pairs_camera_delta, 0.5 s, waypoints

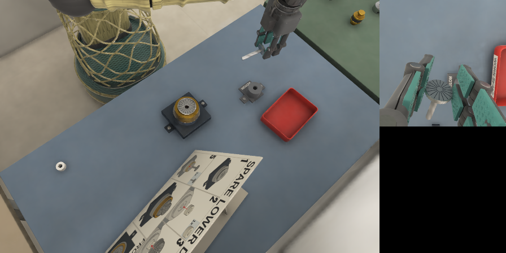R 229 -236 807, -4 38 92, 40 85 -34, 36. Camera 776, 4 -39 -92

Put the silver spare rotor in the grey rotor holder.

position x=-2 y=-1 z=-38 rotation rx=-5.5 ry=+14.0 rz=+2.9 grip=-15
